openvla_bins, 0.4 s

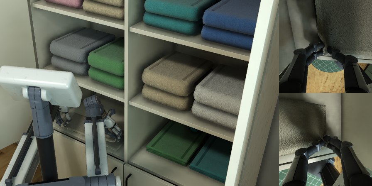R -115 225 1805, 43 73 52, 79 -4 -61, 1, tips 0 -11 145, 12 4 147, -12 9 148. L -418 167 1960, -2 86 51, 87 26 -41, 7, tips 0 12 144, 12 -12 146, -12 -12 146. Camera 2026, 2 -86 -51

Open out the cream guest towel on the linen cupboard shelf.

128 128 128 128 128 128 0 128 128 128 128 128 128 128 128 128 124 126 129 128 128 128 64 128 137 128 128 123 128 128 123 128
